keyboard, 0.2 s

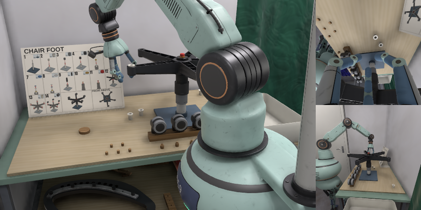R -136 362 1108, 24 97 2, 43 -12 90, 36, tips 0 -26 146, 23 13 147, -23 13 146. Base. Camera 581, -1 40 92, 100 2 0

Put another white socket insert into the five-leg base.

> a4 f43 w12 l5 x1
